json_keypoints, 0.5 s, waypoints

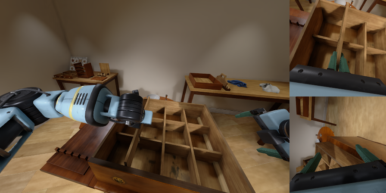R 509 -299 1070, 67 -1 -74, -67 -45 -60, 110. L 534 109 1018, 61 0 -79, 0 -100 0, 9. Base. Head 13 30. Camera 196 20 1351, 85 19 -50, 22 -98 0
{"right": {"points": [428.8, -298.1, 1159.5, 552.3, -269.8, 1108.8, 465.4, -327.8, 1031.4]}, "left": {"points": [460.3, 109.0, 1112.8, 533.7, 94.8, 1017.9, 533.7, 123.6, 1018.0]}, "base": [0.0, 0.0, 0.000], "head": [0.219, 0.520]}

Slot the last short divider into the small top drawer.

{"right": {"points": [428.6, -298.3, 1159.3, 552.2, -270.0, 1108.7, 465.3, -327.9, 1031.3]}, "left": {"points": [460.0, 108.9, 1095.9, 533.4, 98.9, 1001.0, 533.4, 118.9, 1001.0]}, "base": [-0.1, 0.0, 0.000]}
